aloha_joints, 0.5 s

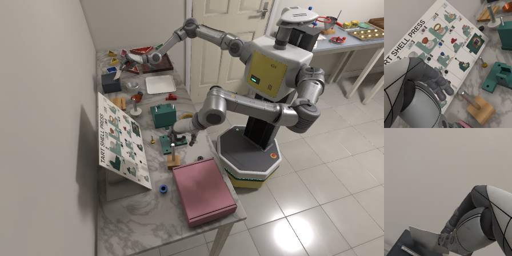R joints 22 94 -50 83 -47 -33 151, 667 -704 931, 73 -32 -60, 55 -24 80, 0, tips 17 44 134, 18 56 135, 7 49 67, -11 47 60. L joints 91 41 -65 70 97 -65 -6, 795 76 1011, 0 0 -100, -59 81 0, 47, tips 13 -19 134, 25 -83 136, 7 -82 135, -11 -44 71. Torso joints 584. Base. Camera 1152 505 1680, -47 -50 -73, -75 66 3
[1.587, 0.721, -1.126, 1.225, 1.702, -1.135, -0.107, 0.45, 0.013, -0.019, 0.134, 0.025, -0.083, 0.136, 0.007, -0.082, 0.135, -0.011, -0.044, 0.071, 0.381, 1.644, -0.881, 1.450, -0.814, -0.581, 2.634, 0.00, 0.017, 0.044, 0.134, 0.018, 0.056, 0.135, 0.007, 0.049, 0.067, -0.011, 0.047, 0.060, 0.584, 0.000, 0.000, 0.000]

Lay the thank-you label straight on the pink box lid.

[1.588, 0.718, -1.127, 1.222, 1.701, -1.136, -0.107, 0.24, 0.015, -0.030, 0.134, 0.025, -0.070, 0.136, 0.007, -0.070, 0.135, -0.011, -0.044, 0.071, 0.435, 1.805, -0.875, 1.742, -0.499, -0.683, 2.382, 0.00, 0.018, 0.055, 0.130, 0.019, 0.048, 0.132, 0.007, 0.049, 0.067, -0.011, 0.047, 0.060, 0.584, 0.000, 0.000, 0.000]
